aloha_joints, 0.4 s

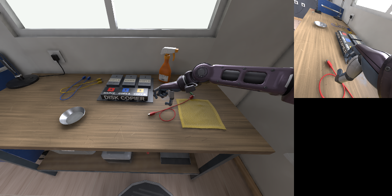R joints 116 36 -115 102 138 -37 -15, 459 14 71, -25 24 -94, 46 88 10, 26, tips 13 13 90, 13 66 92, 6 37 62, -8 34 55, -18 33 50. Torso joints 461. Base. Head 11 42. Camera 133 14 389, 72 14 -67, 19 -98 0
[2.016, 0.635, -2.014, 1.784, 2.413, -0.645, -0.266, 0.32, 0.013, 0.013, 0.090, 0.013, 0.066, 0.092, 0.006, 0.037, 0.062, -0.008, 0.034, 0.055, -0.018, 0.033, 0.050, 0.461, 0.000, 0.000, 0.000, 0.191, 0.740]

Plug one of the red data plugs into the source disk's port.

[2.069, 0.686, -2.161, 1.878, 2.326, -0.443, 0.196, 0.32, 0.013, 0.013, 0.090, 0.013, 0.066, 0.091, 0.006, 0.037, 0.061, -0.008, 0.034, 0.055, -0.017, 0.033, 0.050, 0.461, 0.000, 0.000, 0.000, 0.191, 0.740]
